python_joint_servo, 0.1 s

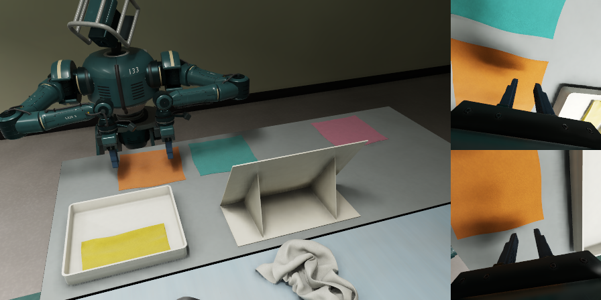R joints 84 26 -84 118 80 -95 -1, 371 -45 85, 12 1 -99, 99 4 12, 33. L joints 89 48 -88 129 -97 91 -7, 364 155 87, 13 1 -99, 99 4 13, 33. Torso joints 256. Base. Camera 1531 134 807, -83 17 -53, 21 98 -2
right.servo_j([1.473, 0.449, -1.470, 2.064, 1.397, -1.662, -0.016])
right.gripper.move(0.033)
left.servo_j([1.547, 0.842, -1.536, 2.255, -1.698, 1.580, -0.124])
left.gripper.move(0.033)
torso.move(0.256)
base.move(0.000, 0.000, 0.000)

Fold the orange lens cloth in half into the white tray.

right.servo_j([1.452, 0.399, -1.481, 2.098, 1.455, -1.667, 0.080])
left.servo_j([1.521, 0.910, -1.538, 2.336, -1.644, 1.582, -0.115])
